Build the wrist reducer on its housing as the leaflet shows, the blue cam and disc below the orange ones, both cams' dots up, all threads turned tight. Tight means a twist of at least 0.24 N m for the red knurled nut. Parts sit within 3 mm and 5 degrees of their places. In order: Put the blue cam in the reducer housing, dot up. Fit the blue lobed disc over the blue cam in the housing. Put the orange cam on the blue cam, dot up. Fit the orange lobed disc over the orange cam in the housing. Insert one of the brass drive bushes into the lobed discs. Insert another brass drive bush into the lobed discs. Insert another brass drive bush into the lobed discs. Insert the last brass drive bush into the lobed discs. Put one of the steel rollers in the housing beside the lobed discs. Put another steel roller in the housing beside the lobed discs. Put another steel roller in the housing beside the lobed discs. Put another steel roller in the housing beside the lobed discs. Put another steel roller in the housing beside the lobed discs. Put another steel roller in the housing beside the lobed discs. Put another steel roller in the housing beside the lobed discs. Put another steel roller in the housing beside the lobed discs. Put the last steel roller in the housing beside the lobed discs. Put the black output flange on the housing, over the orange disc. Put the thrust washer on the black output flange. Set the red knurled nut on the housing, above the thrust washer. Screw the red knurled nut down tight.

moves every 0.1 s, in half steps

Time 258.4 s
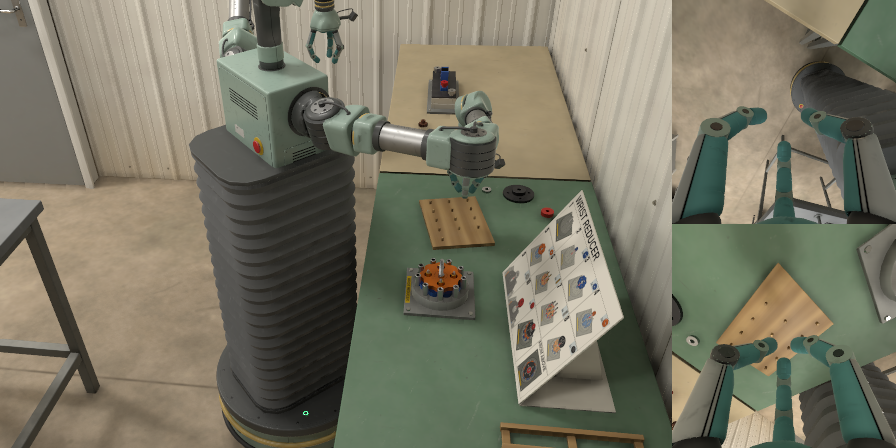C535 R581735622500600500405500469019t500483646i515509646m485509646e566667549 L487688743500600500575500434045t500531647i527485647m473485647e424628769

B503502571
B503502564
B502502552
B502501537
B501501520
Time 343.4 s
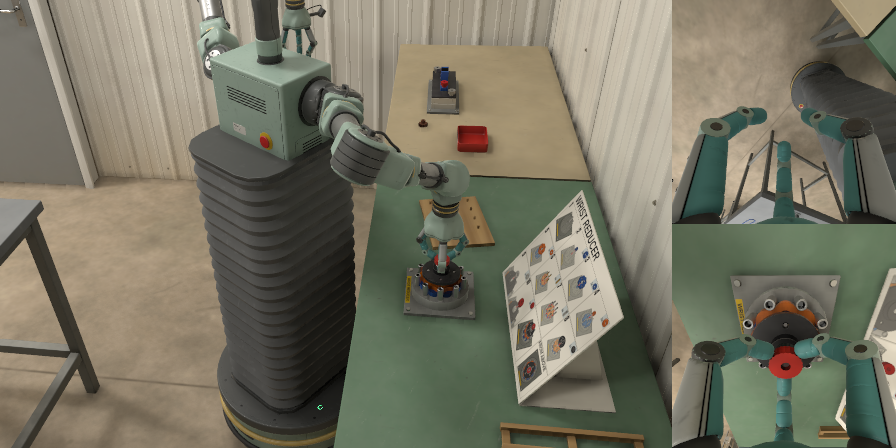C535 R557747557500600500575500434031t500480632i519509633m476514632e507652522 L467688749500600500586500450045t500531647i527485647m473485647e399626763

R496498499500562500500i486495492
R494496498500562500500i488497493m509494495e483524493
R494496498500564500500
R494496498500564500500t500505497i486496492m510493494
R492496499500564500500t500506496i484496491m512492493
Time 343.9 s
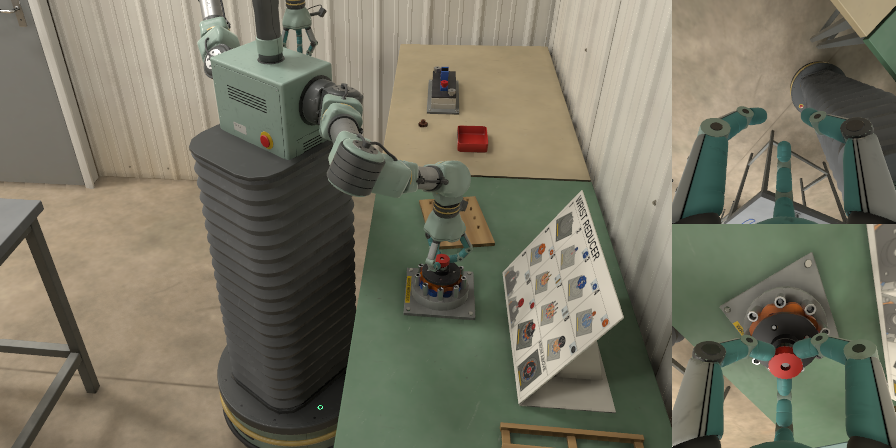C535 R557747557500600500537500407029t500481631i519508632m477514632e505657521 L468688749500600500586500450045t500531647i527485647m473485647e399626763

R492496499500562500500t500507495i483495489m513492492e485524495
R492496499500564500500e485526495
R492496499500564500500t500507496i482496490e485528495
R492496499500564500500i482497490m511491493e490528499
R489496501500562500500e490526499
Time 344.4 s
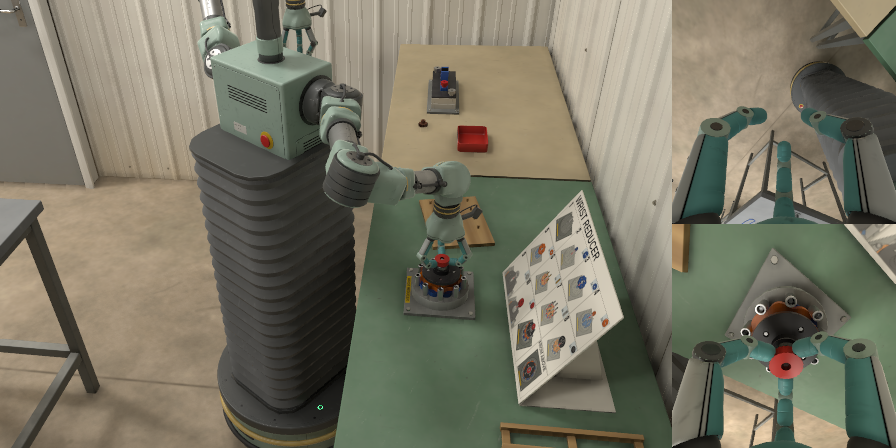C535 R557747557500600500491500400029t500481631i520507632m478515631e502663520 L468688749500600500586500450045t500531647i527485647m473485647e398626763

R489496501499562502500e489528496
R489494501499564502500i481499490m510490493
R489496501499562502500
R489496503500552500500
R487496502500538500500i479500489m509489493
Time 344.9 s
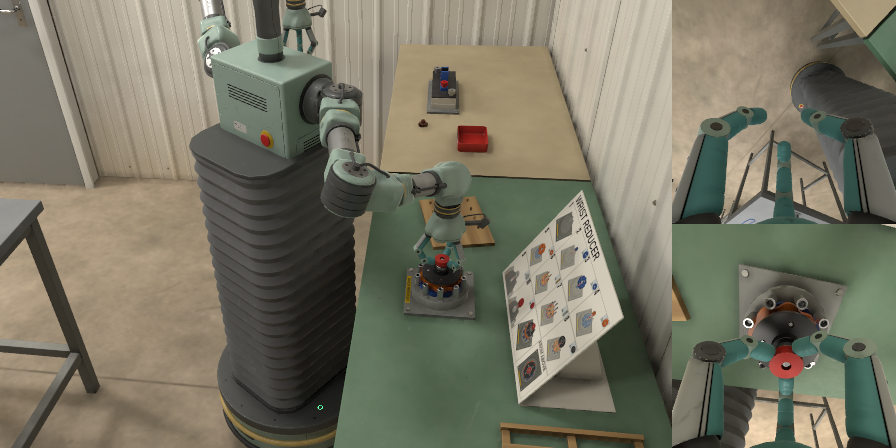C535 R558747557500600500450500414029t500481631i521506632m479515631e500668520 L468688749500600500586500450045t500531647i527485647m473485647e398625763

R487496502500528500500
R489496503499522502500
R488496505499522502500i478502489m508488494
R488496505501522503500e496516499
R496496501500500500500e504500499
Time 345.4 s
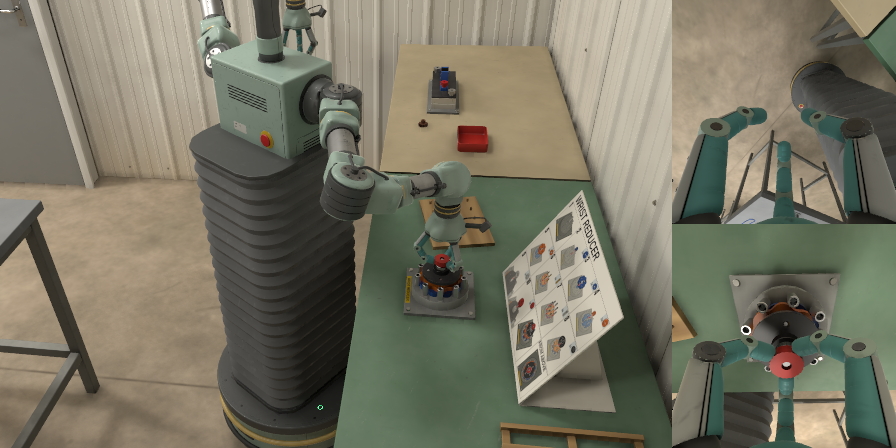C535 R558747557500600500436500424029t500481631i521506632m479515631e500670520 L468688749500600500586500450045t500531647i527485647m473485647e398625763

Ri477503488m508487493
hold
hold
hold
R498498499500500500500
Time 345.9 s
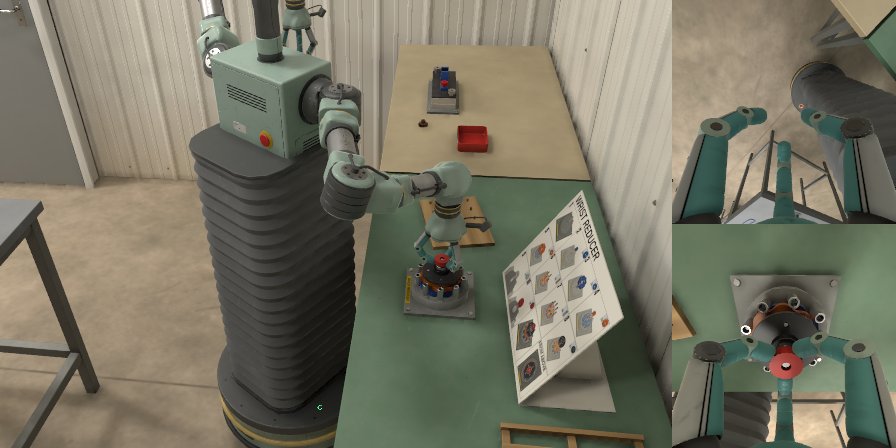C535 R558747556500600499438500421029t500481631i520507632m478514631e501669520 L468688749500600500586500450045t500531647i527485647m473485647e399625763

hold
hold
R496496501
hold
R498498499500500500500
hold
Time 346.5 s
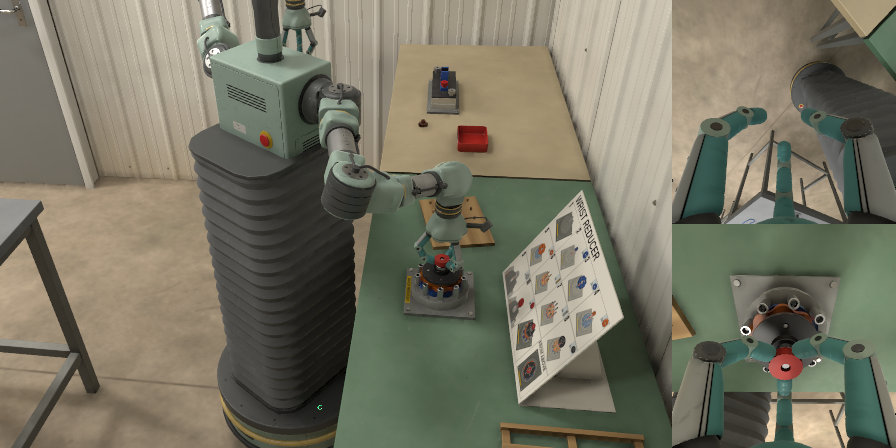C535 R558747556500600499439499421028t500481631i518508631m476514632e501669520 L468688749500600500586500450045t500531647i527485647m473485647e399625763

hold
hold
R498498499500500500500
hold
Ri480502490m512487492
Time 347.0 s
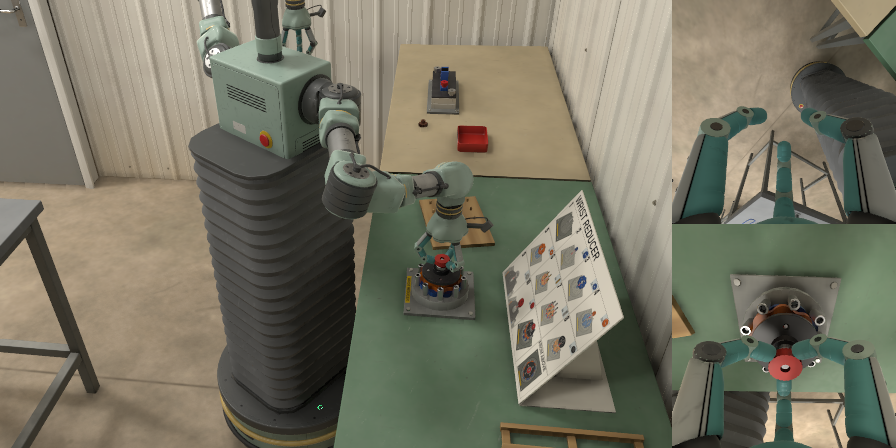C535 R558747556499600500440499420028t500482630i518508631m476514632e502669520 L468688749500600500586500450045t500531647i527485647m473485647e399625763

Rt501505498
hold
Rt500503499i491499496m507493497
Rt500500499i499500500m501500500
Rt500499500i501501500m499501500
Rt500497500i502502500m498501500
Rt500496500i502503499m497501502
Rt500490501i508507500m493503508
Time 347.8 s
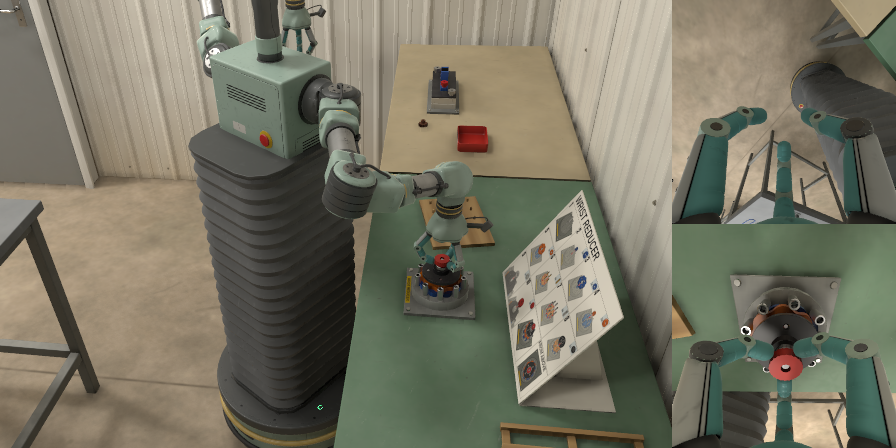C535 R558747556499600499440499420034t500479631i520508632m474516632e502669520 L468688749500600500586500450045t500531647i527485647m473485647e399625763

Rt500490502i509508502m493503508
Ri507506502m498501502
Rm503499496
Rt500498501m504498494
R496488501501502498500
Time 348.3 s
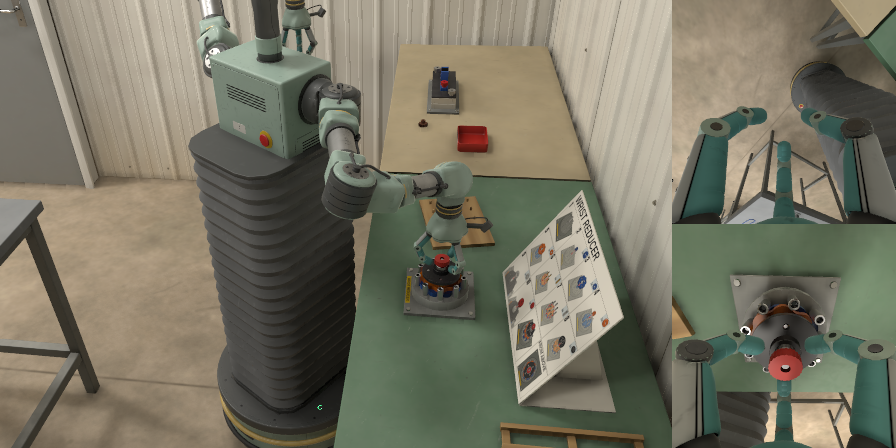C535 R558747556499600499440499420051t500468633i529516633m470518636e502669520 L467688749500600500586500450045t500531647i527485647m473485647e399625763

R493472502501504498500
R491456501
R491444501
R494438500t500497505i504502506m496502506
R497434501t500495506e493468502
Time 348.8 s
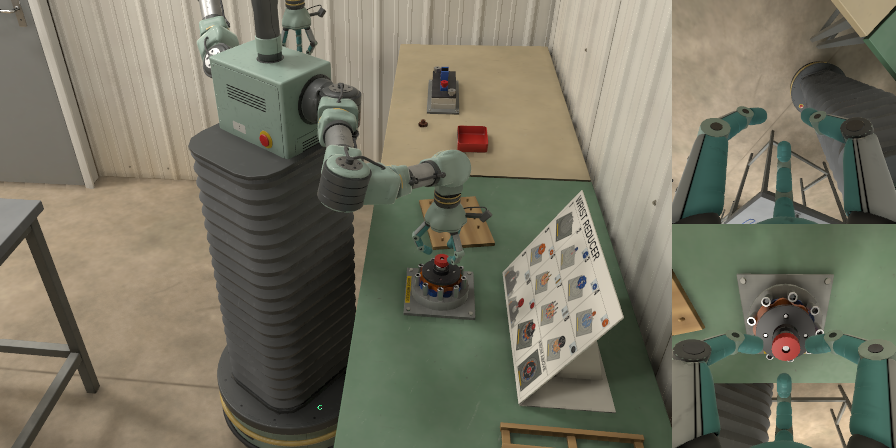C535 R557739557500600500438500421053t500466635i530517635m470517635e499664520 L467688749500600500586500450045t500531647i527485647m473485647e399625763

R498436499502500501500e489476501
R498444499
R497458497
hold
R498490499
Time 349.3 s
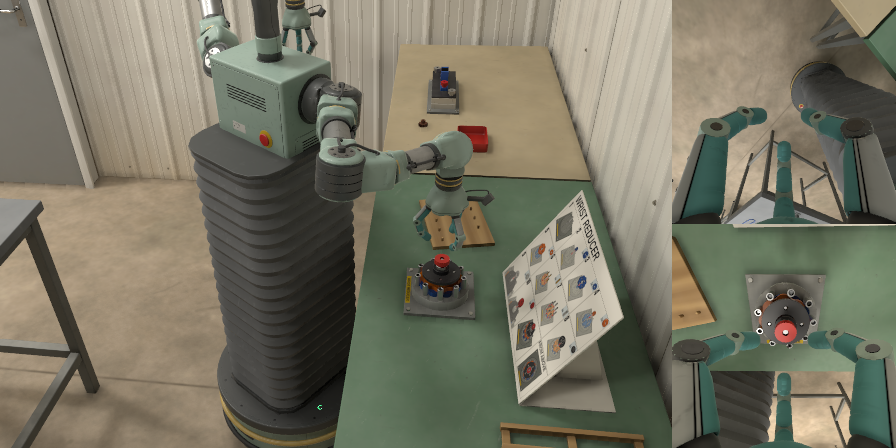C535 R557728557500600500438500421060t500462640i533519639m467519639e497659520 L467688749500600500586500450045t500531647i527485647m473485647e399625763

hold
hold
hold
hold
hold
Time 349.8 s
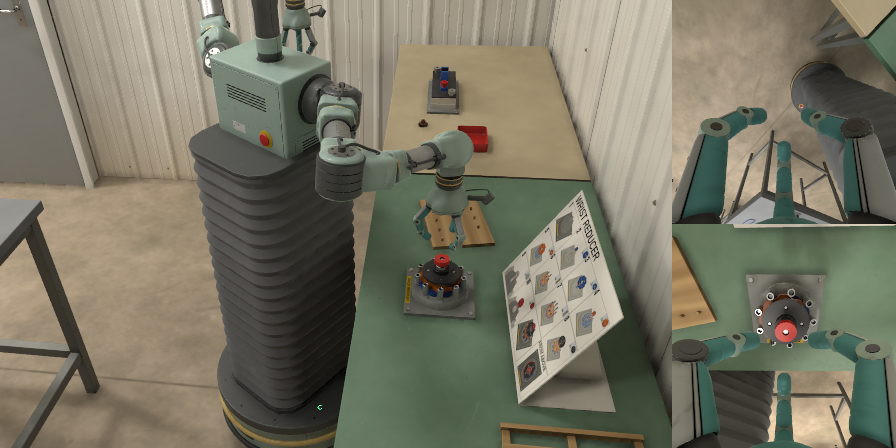C535 R557728557500600500438500421060t500462640i533519639m467519639e498659520 L468688749500600500586500450045t500531647i527485647m473485647e399625763

hold
hold
hold
hold
hold
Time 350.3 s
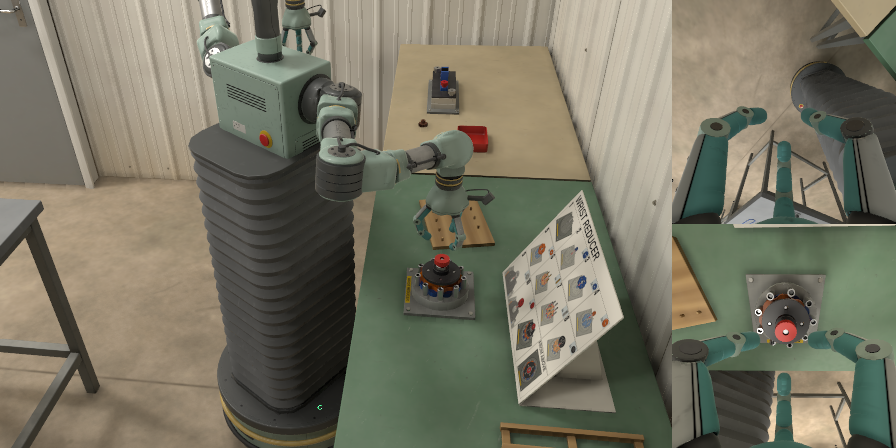C535 R557728557500600500438500421060t500462640i533519639m467519639e498659520 L467688749500600500586500450045t500531647i527485647m473485647e399625763

done
